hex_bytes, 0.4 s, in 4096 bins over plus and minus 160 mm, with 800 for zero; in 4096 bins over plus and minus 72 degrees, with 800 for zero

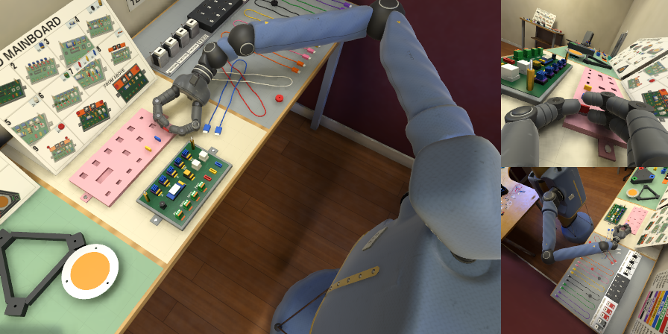R -213 848 637, -49 26 -83, -86 -29 42, 6, tips 0 -18 160, 15 6 159, -15 16 160. Base. Camera 1618, 2 85 52, 100 -3 0

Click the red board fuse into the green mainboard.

7F68087EF800800800FFF800800800800800800800800800800800800
